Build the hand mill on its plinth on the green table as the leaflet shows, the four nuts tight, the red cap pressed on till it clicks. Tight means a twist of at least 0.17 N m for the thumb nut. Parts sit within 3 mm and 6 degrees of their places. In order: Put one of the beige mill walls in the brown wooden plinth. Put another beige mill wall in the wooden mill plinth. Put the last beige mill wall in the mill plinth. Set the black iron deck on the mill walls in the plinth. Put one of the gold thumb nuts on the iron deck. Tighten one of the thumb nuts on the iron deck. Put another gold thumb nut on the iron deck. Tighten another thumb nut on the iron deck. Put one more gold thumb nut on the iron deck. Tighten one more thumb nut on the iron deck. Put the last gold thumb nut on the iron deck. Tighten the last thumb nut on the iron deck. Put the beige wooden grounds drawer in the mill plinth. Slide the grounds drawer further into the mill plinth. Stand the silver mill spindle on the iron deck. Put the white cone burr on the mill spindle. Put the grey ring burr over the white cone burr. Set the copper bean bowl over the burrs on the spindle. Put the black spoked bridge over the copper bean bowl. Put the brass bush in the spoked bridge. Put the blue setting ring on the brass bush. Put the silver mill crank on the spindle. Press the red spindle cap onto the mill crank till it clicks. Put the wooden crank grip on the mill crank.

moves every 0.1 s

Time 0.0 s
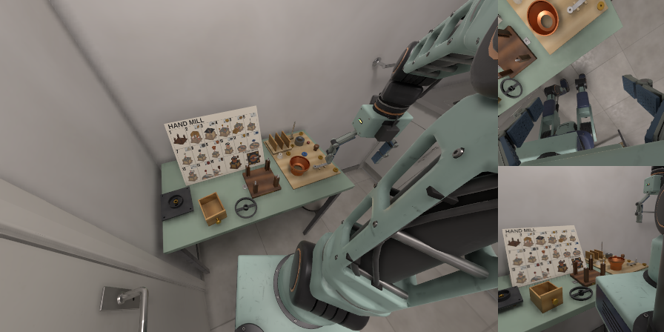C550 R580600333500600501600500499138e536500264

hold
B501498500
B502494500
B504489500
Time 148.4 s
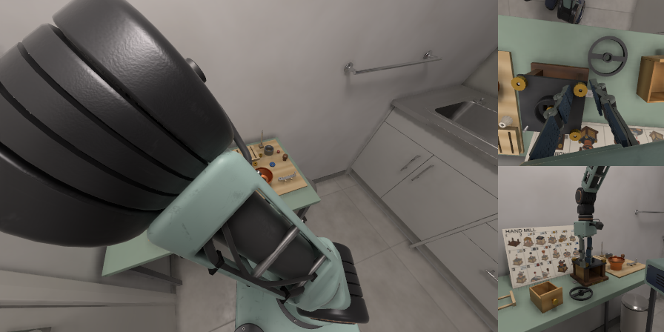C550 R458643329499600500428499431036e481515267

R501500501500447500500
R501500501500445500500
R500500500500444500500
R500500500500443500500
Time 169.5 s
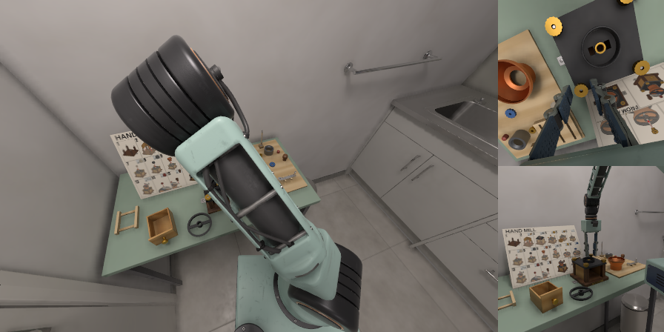C550 R476642363499600501402499480036e479524289

R500500500500477500500
R502500501500462500500
R501501501500450500500
R500500500499446500500
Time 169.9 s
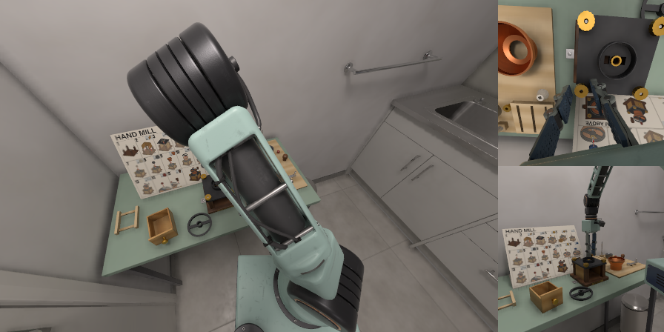C550 R476642363500600501427500432036e484522292

R500499501500445500500
R500500501500444500500e513495506
R501500500500444500500
R500500500500444500500
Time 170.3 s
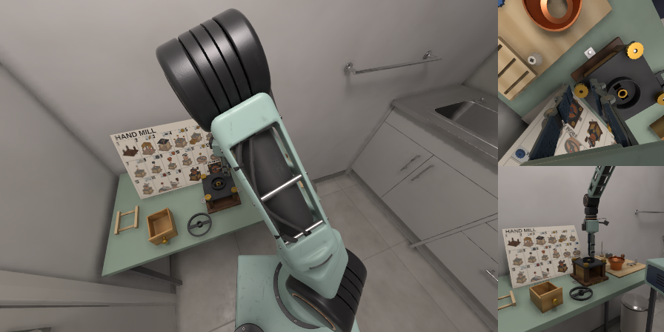C550 R476642363500600500490500400036e490520295

R500500501500445500500
R500500501499445500500
R500500501499444500500
R500500501500445500500
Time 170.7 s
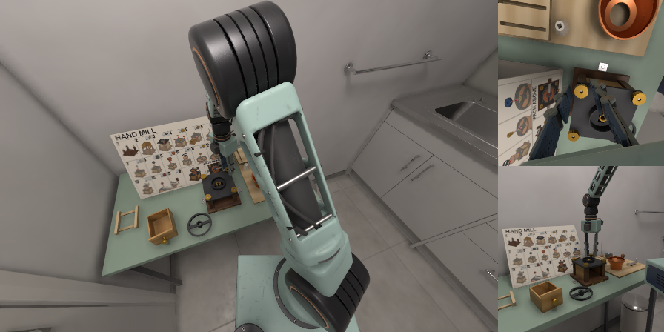C550 R476642363500600500568500426036e497518298

R499499500500445500500
R499499500500444500500
R499500500500444500500
R500501500499444500500
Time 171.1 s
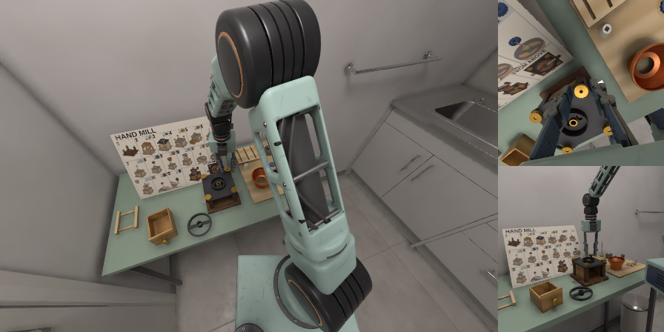C550 R476642363500600501600500501036e503517301

R500500500499445500500
R500500500500445500500
R499500499500444500500
R499500499500444500500
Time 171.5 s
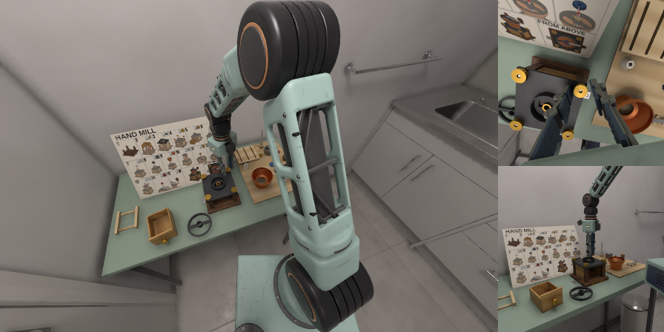C550 R475642363500600501559499581036e509517305

R500500500500444500500
R500500500499444500500e511502506
R500500499499445500500
R499501499500444500500
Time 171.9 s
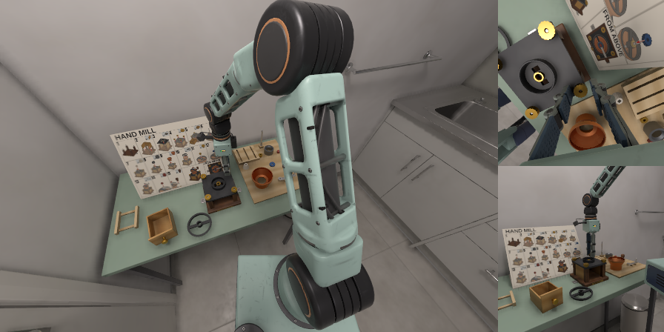C550 R475642363500600500479500598036e514518307

R501500500500445500500
R501500500500445500500
R500500500500444500500
R500501499500444500500
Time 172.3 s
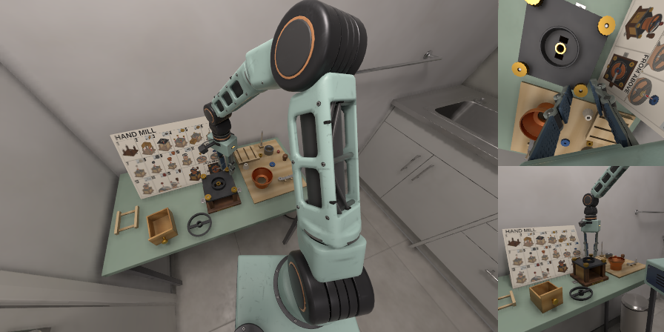C550 R475642363501600500414500550036e520519311

R500500500500444500500
R501500500500445500500
R501500500499446500500
R500500500499456500500
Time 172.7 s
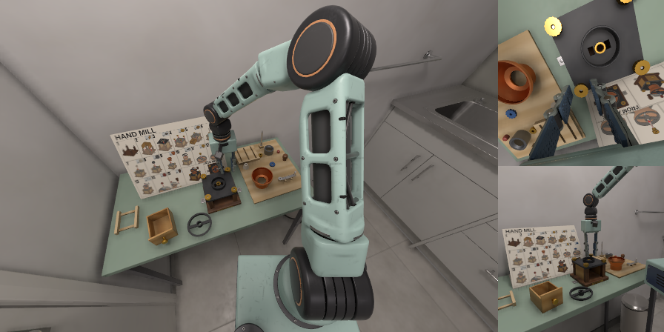C550 R476643362501600500405501470036e527522315

R500500500500468500500
R500500500500482500500
R500500500500495500464
hold
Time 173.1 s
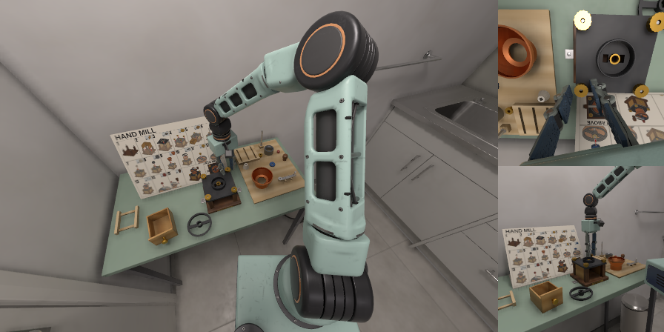C550 R476643363501600500418501443036e530523316

hold
hold
R500500500500500500500
hold
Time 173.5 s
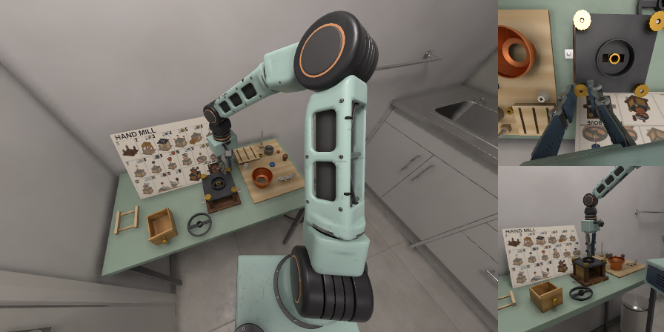C550 R476643363501600500418501443023e530523316

R500500500500502500500
R500500500500512500500
R500500500500524500500
R500500500500538500500
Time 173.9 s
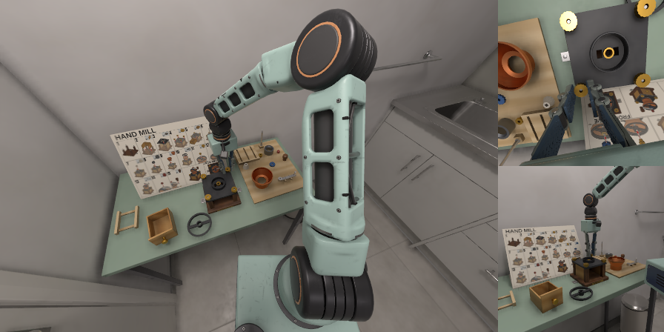C550 R476643363501600500406501465023e528522315

R500500500500550500500
R499500500500555500500
R499500500501556500500
R499500500501556500500
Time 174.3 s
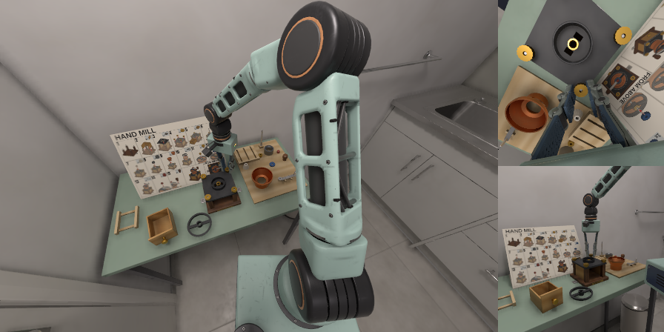C550 R475643363500600500406500535023e522520312

R499500500500555500500
R499500501500556500500
R499500501500556500500
R499500501500555500500
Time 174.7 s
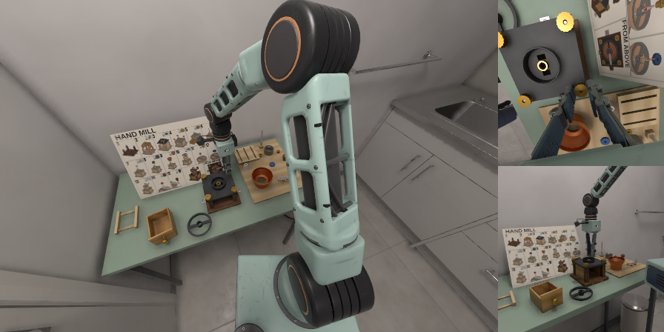C550 R475642363500600500473500596023e516518309

R499500501500556500500
R499500501500556500500
R499500502501555500500
R499500502501556500500e482498491
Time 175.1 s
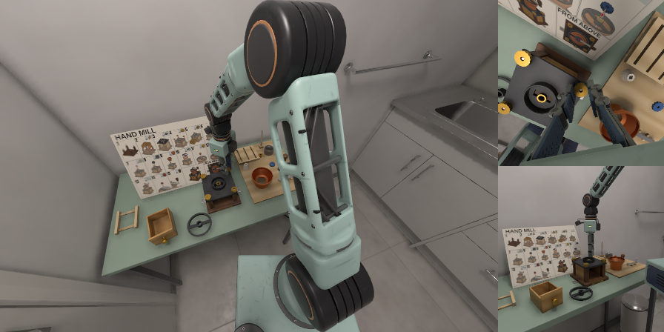C550 R475642363500600500553500585023e510517305

R499500502500556500500
R500500502500556500500
R500500502501556500500
R500500502501556500500
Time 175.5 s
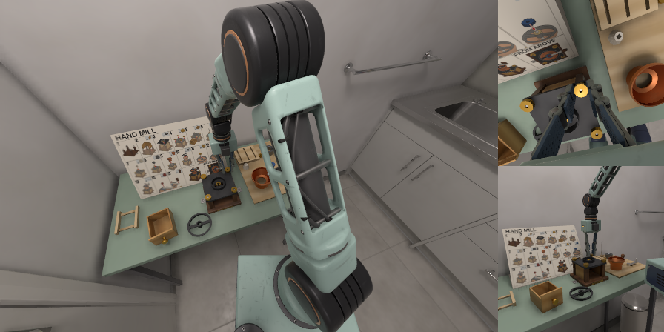C550 R476643363500600500599500517023e503517302

R500500502501555500500
R500500502501555500500
R501500502501556500500
R501500501500556500500
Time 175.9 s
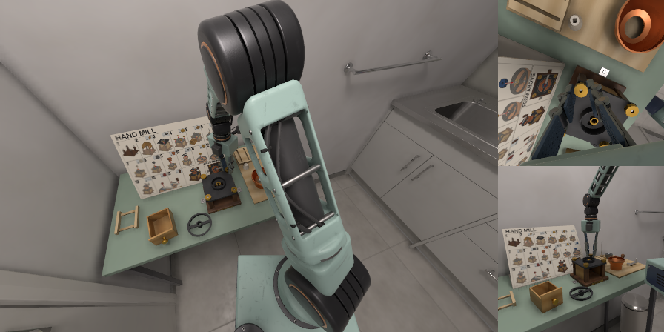C550 R476643363499600500585501447023e498518299

R501500501500556499500
R501500501500555499500
R501500501501555499500
R501500501501556499500
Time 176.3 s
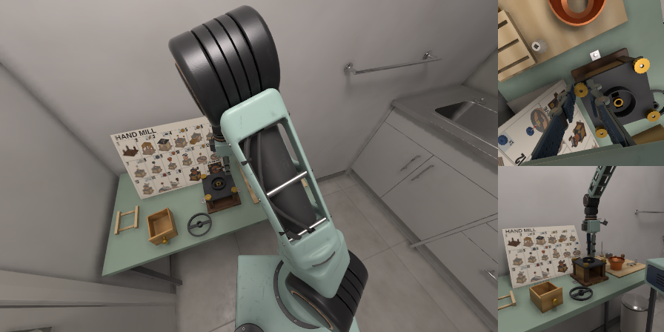C550 R476643363500600500507500400023e491519296

R501500500500556500500
R501500500500556500500
R500500500500556499500
R500500500500556499500
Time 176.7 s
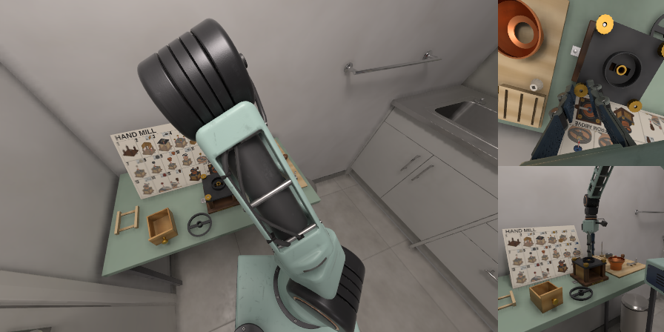C550 R476643363499600500430499429023e485522293

R500500500500553499500
R500500500500543500500e483508491
R500500500500532500500
R500500500500517499500e489506494
